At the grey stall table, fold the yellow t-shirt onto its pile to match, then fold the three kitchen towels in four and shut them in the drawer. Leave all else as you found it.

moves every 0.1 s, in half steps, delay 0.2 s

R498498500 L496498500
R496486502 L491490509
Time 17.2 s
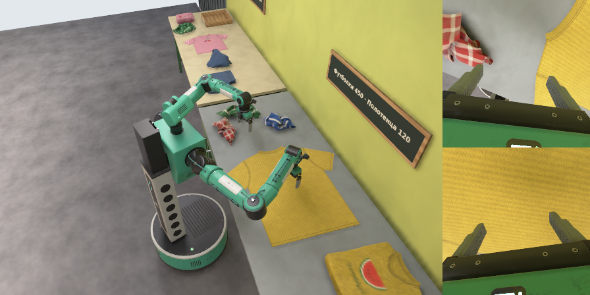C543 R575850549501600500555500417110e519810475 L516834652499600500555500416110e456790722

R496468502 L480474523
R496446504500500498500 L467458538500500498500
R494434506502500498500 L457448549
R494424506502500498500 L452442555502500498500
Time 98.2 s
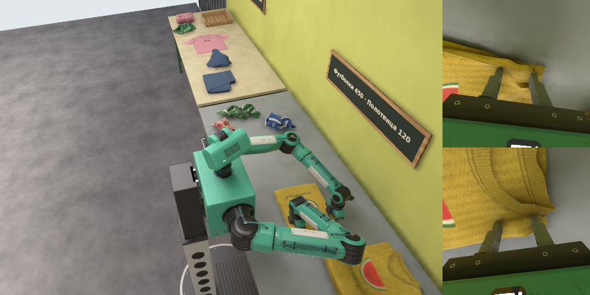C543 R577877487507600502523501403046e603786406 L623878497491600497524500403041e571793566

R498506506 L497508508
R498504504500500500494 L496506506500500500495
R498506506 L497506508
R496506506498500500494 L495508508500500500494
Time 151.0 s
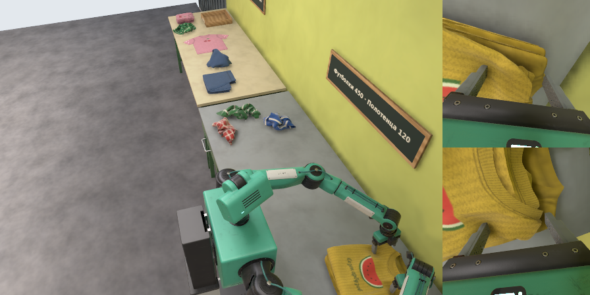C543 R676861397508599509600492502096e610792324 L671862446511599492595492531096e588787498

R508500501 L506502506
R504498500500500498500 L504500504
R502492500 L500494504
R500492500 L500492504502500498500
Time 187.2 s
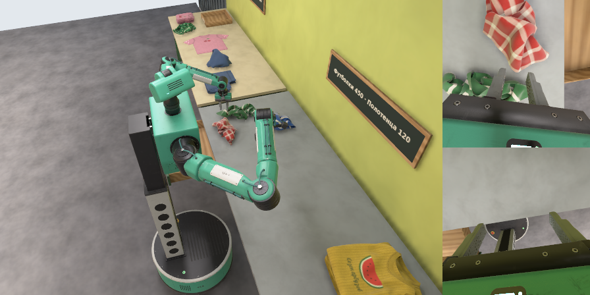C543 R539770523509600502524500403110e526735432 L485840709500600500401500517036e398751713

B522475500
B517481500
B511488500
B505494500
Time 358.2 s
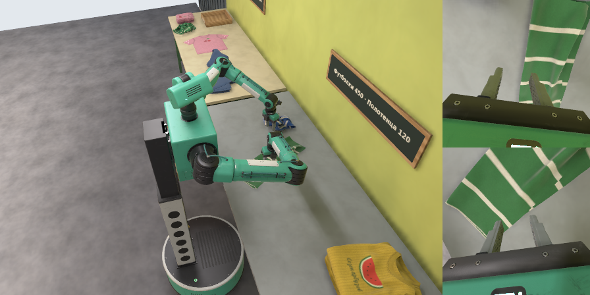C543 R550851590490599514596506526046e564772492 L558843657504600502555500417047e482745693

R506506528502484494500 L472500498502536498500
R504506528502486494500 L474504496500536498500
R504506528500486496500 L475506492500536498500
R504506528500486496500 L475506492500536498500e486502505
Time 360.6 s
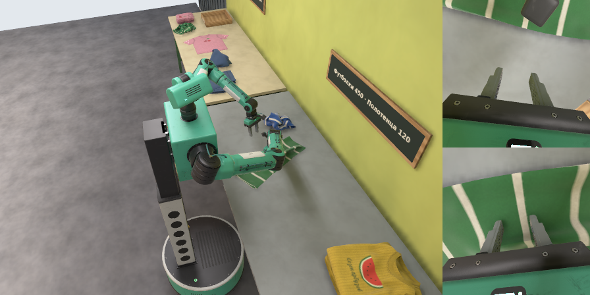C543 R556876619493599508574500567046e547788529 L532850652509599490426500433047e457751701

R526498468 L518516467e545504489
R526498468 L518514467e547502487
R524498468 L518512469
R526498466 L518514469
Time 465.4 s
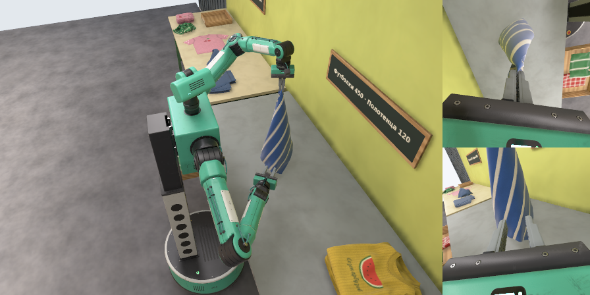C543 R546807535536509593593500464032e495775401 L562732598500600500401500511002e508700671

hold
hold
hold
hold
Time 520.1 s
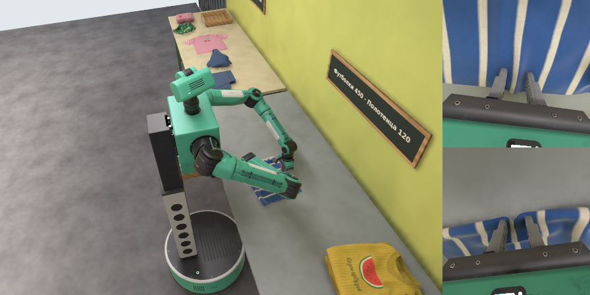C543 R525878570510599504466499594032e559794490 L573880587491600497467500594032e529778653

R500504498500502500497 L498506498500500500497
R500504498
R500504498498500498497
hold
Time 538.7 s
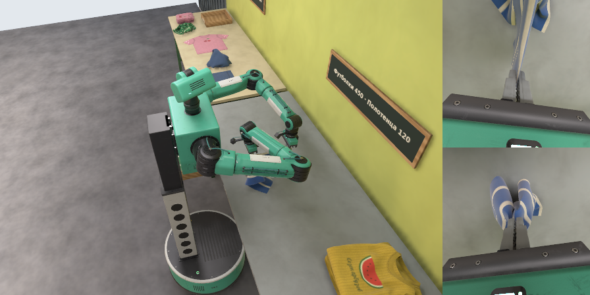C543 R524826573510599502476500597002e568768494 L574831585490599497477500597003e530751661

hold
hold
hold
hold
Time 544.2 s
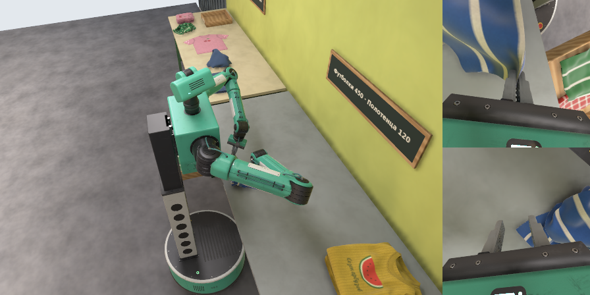C543 R532849541501600500418501557042e562764459 L495859614473596494408476529003e493767699

R517510507502486500500 L481538517506476500500
R514510505502488500500 L485534513506480500500e486514505
R510508503500490500500 L487526511506484500500e492510503
R506504504500494500500e505494510 L490518507504488500500e494508500
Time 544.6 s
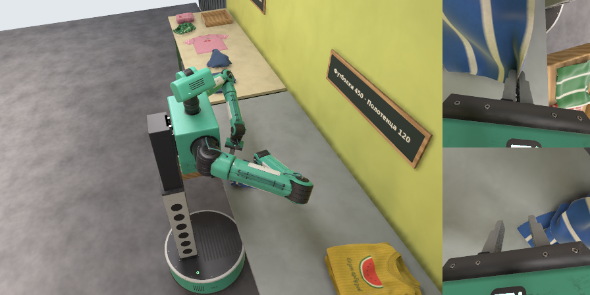C543 R536851543500600500412500548042e563764460 L491867618474596494404474511003e487772702

R504500502 L494510502
hold
hold
hold
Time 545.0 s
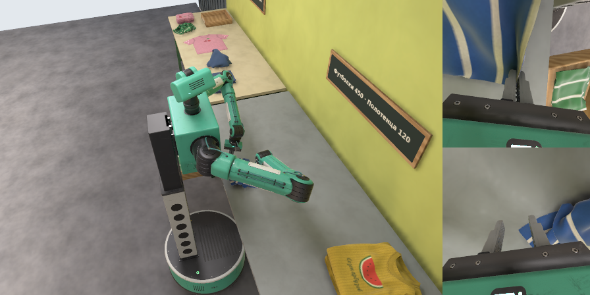C543 R537852543500600500411500545042e563763461 L489871619474596494403474504003e485774702

R498502504500494500500 L500498500500498498515
R499506510500490500500 L500498500500498498530
R501508518500488500500 L500494502
R502510524500486500500 L500488502500500500514
R502512528500486500500 L502474504
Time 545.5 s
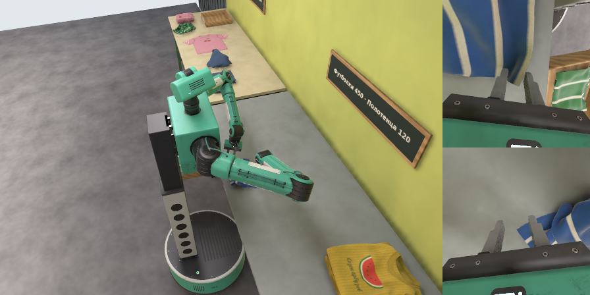C543 R537853545500600500409500541042e564764462 L489871620475597494403475503033e484774702

R502512528500486500500 L504460504
R502512528500486500500 L510446503500498498500
R502514528500486500500 L514442503502496496500
R501514522502488500500 L524452500504494494500
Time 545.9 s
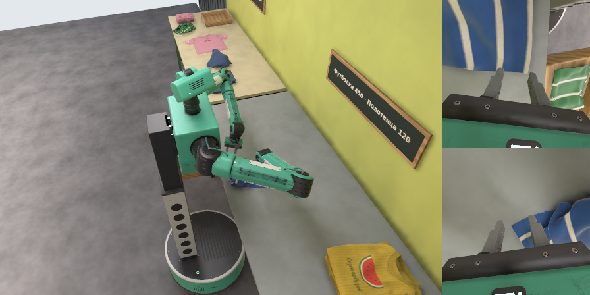C543 R538856551500600500405500531042e565765469 L490865621475597494403475503042e483771704

R501510516502490500500 L534468500504492494500
R501512516504490500500 L552472498505490490500e520480495
R501514520504488500500 L566472498505488488500e527476490
R499518520504488500500 L576478493505486486500e531484488
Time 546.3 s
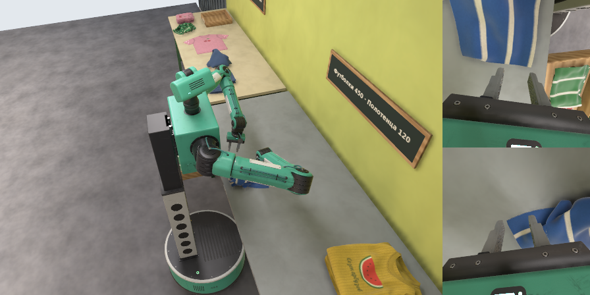C543 R539859555500600500403500523042e566767474 L496856621480598495402479498042e482766705

R501520520504488500500 L580492491503486486500
R499522520502488500500e502510524 L579510487499486486500
R499524522502488500500e502510526 L575520483497486486500
R499526522504490502500e499514522 L573524483497486486500
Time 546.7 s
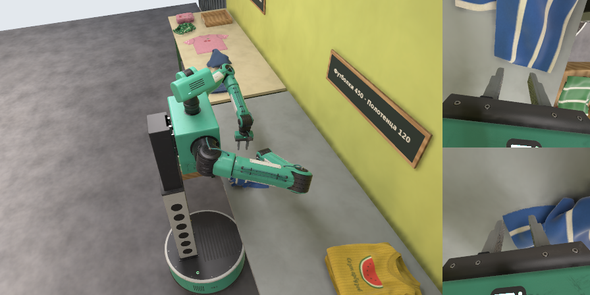C543 R540863560500600503401499515042e566769478 L513853620490599496401490488042e488763703

R499528518504490502500 L571524483499488486500
R499522512502492500500 L557518486499490490500
R498516506 L537512489499494492500
R498506504502498500500 L518504495
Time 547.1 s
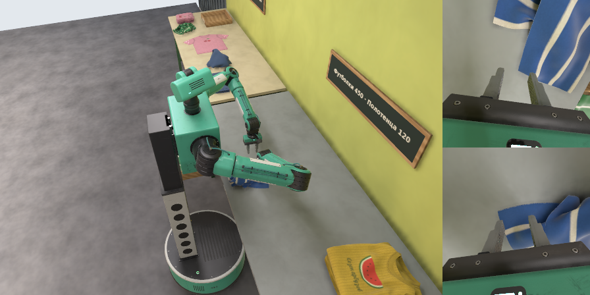C543 R540868564499600504400498507042e566772483 L528858616499600494402498479042e494766699

hold
hold
L498498498
R498500498
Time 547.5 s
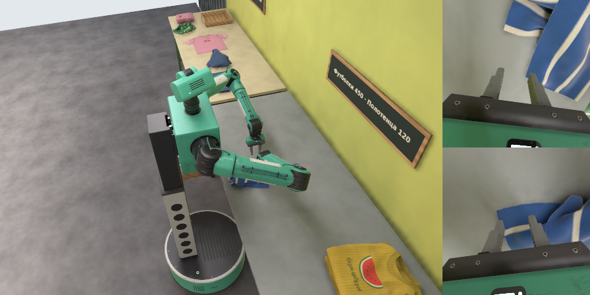C543 R540870565499600505400498506042e566773484 L531860615502600493403500477042e496767697

R500508498498500498500
R500516498496500498500
R500522498496500498500
R498522498496500498500
R498522498496500498500
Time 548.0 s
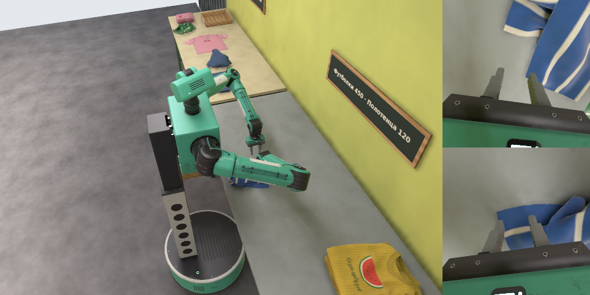C543 R540872565499600504400499506042e566774485 L531860615502600494403500477042e496767697

R500518498496500498500
R500512498
hold
hold
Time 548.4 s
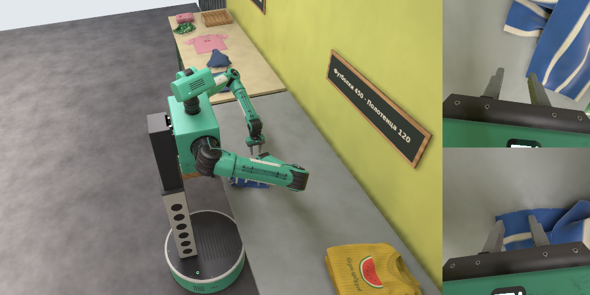C543 R540877565500600501400500506042e566777487 L531860615502600493403500477042e496767697

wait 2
R498500498
R498504498
R498506498
R498504498
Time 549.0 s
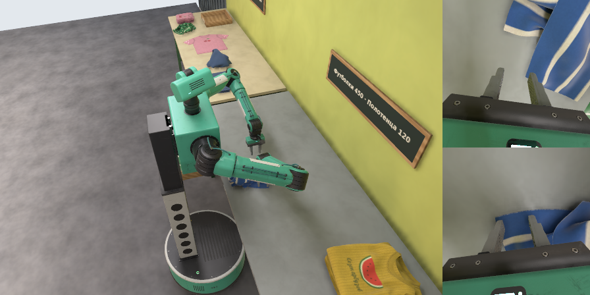C543 R540877565500600500400500506042e565778488 L531860615502600493403500477042e496767697

R498504498
R498504498
R498504498
R498504498
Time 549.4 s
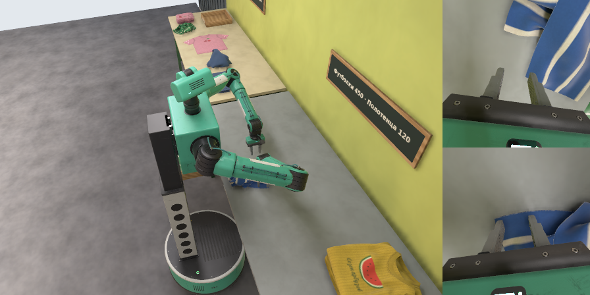C543 R540879565500600500400500506042e565779488 L531860615502600493403500477042e496767697

hold
R498504498500500500495
hold
hold
hold
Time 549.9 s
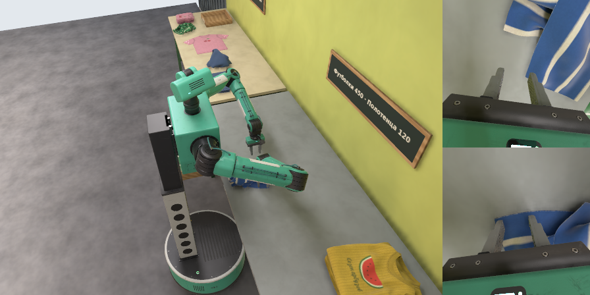C543 R540879565501600500400501506040e565779488 L531860615502600493403500477042e496767697

R498504498500500500495
hold
R498502498
hold
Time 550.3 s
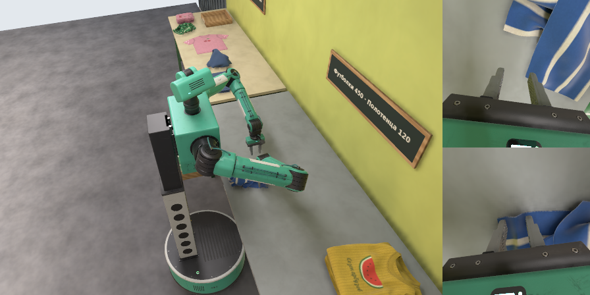C543 R540879565501600500400501506033e565779488 L531860615502600493403500477042e496767697

R498504498500500500496
hold
R498504498500500500497
hold
R498502498500500500497
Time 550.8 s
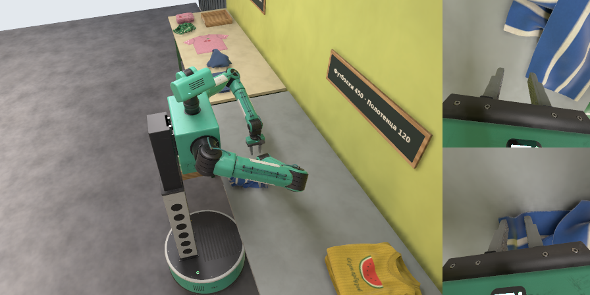C543 R540879565501600500400501506029e565779488 L531860615502600493403500477042e496767697

hold
R498504498
hold
R498504498500500500496
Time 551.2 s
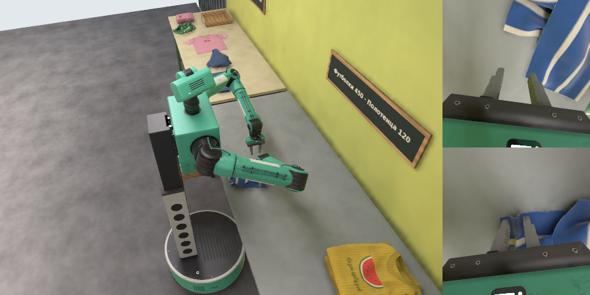C543 R540879565500600500400500506023e565779488 L531860615502600493403500477042e496767697

hold
R498504496500500500497
hold
R498502498500500500497
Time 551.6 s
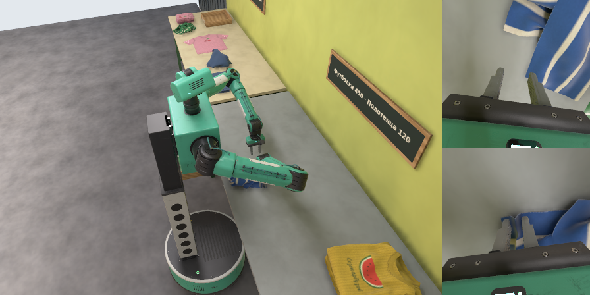C543 R540879565501600500400500506017e565779488 L531860615502600493403500477042e496767697

hold
R498504498
hold
R498504496500500500496
hold
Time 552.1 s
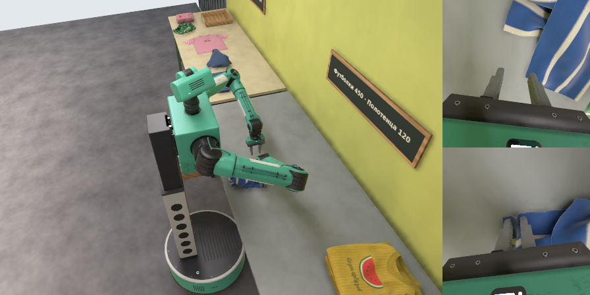C543 R540879565501600500400500506014e565779488 L531860615502600493403500477042e496767697

R500504498500500500497
hold
hold
hold
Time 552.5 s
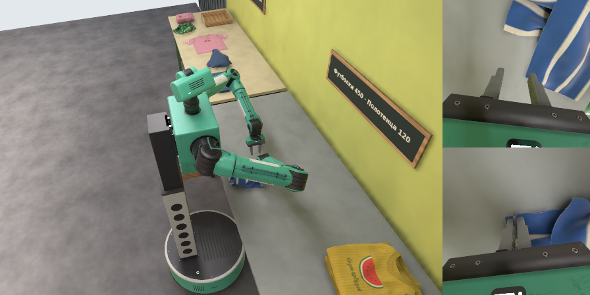C543 R540879565500600500400500506005e565779488 L531860615502600493403500477042e496767697

R498504496500500500495
hold
hold
hold
hold
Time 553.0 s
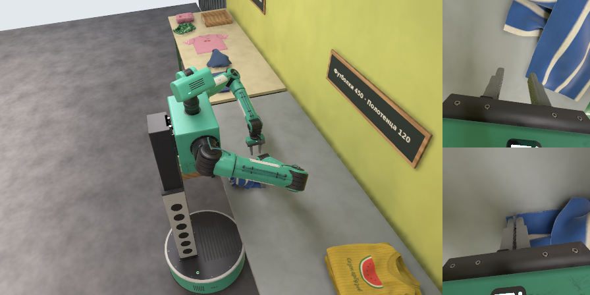C543 R540879565500600501400500506003e565779488 L531860615502600493403500477042e496767697

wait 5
R499498492 L501502490
R503492486502498502500 L505506482
R504486478504494502500 L508510469502502500500
R506482472506492502500 L512512463502504500500
R508484467506492502500 L511516461502504500500
R508486467506492502500 L512518463502504500500
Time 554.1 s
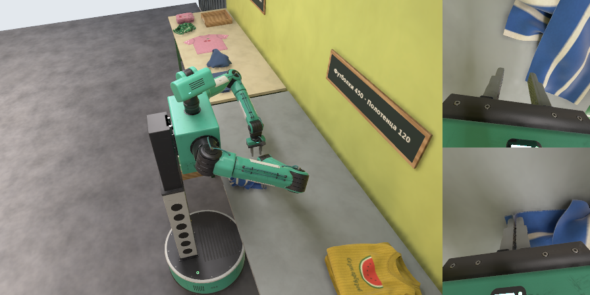C543 R541877563500600502400500504003e565777484 L532861612502600494403500477042e499769695

R508488467506492502500 L510518463504502502500
R508488465504490502500 L510518463504502502500e539514459
R508490465504490502500 L510520465506502500500e537514459
R508490467504492500500 L510522467506502500500e533516462
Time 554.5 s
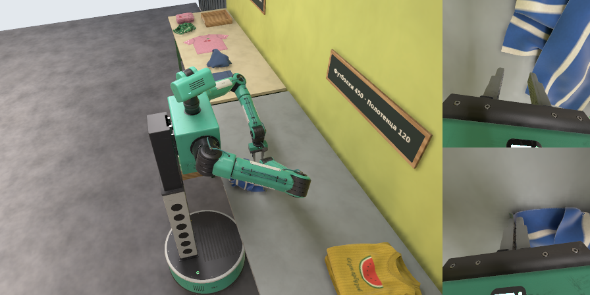C543 R543875556499600506400499498003e565774475 L535865605501600496402500480042e506773688

R506494474504494500500 L506518476
R503496482502496500500 L505510484
L499504492500500500500
R498498498500498500500
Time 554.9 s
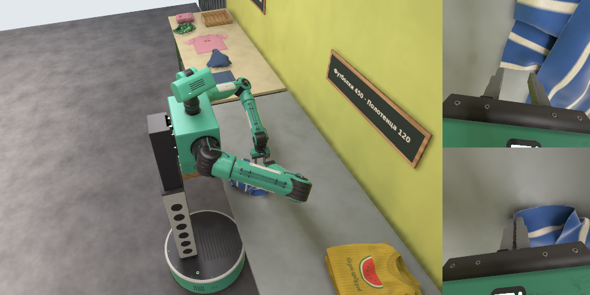C543 R545873550498600509400499492003e564771467 L537869598500600499402500481042e513776680

hold
hold
L498508500502502500500
L498520500
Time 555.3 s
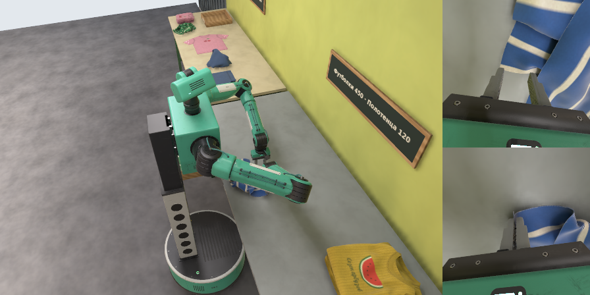C543 R545873549497600509400498491003e563771466 L537870597500600499402500481042e513776679

L496526498500502500500
L496524498500502500500
L498524500500504500500
L498522500
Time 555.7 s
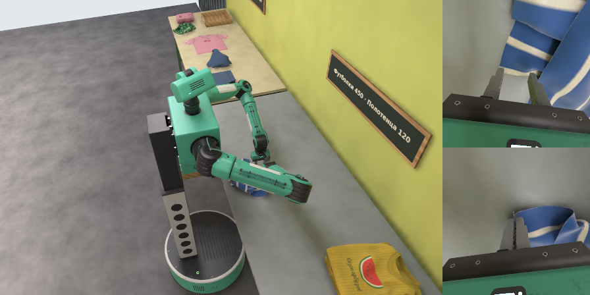C543 R545873549497600509400498491003e563771466 L537873597500600500402500482042e514778678

L498514500
hold
hold
hold
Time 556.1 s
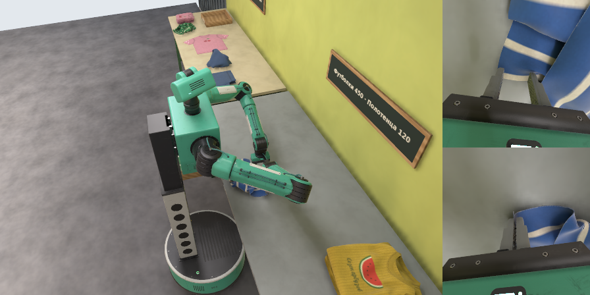C543 R545873549497600509400498491003e563771466 L537878597500600500401500484042e513781677

L498500500
L498502500
L498504500
L498504500
L498504500
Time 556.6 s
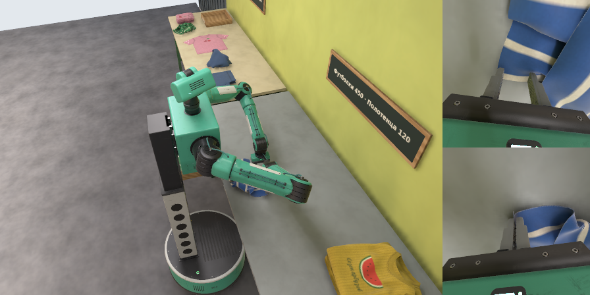C543 R545873549497600509400498491003e563771466 L537878597500600500401500484042e513781677

L498504500
L498504500
L498504500
L498504498
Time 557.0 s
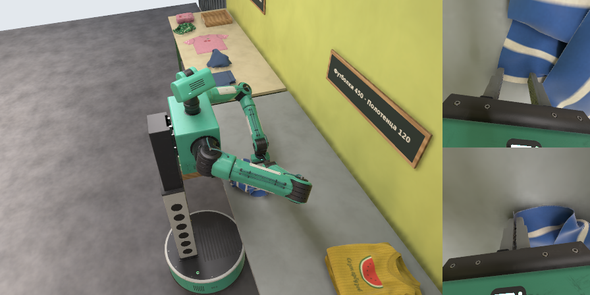C543 R545873549497600509400498491003e563771466 L537880597500600500401500484042e513782677

L498506498
L498504500500500500495
hold
hold
hold
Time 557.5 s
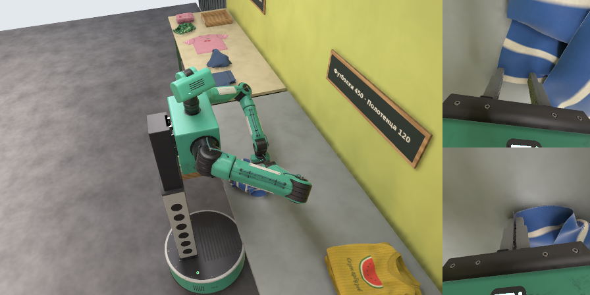C543 R545873549498600509400498491003e563771466 L537880597500600500401500484038e513782676

L498504500500500498495
hold
L498502500
hold
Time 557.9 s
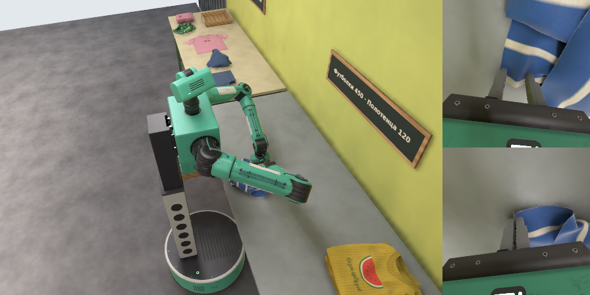C543 R545873549497600509400498491003e563771466 L537880597500600500401500484032e513782676

L498504500502500500496
hold
L498504500500500500497
hold
L498502500500500498497
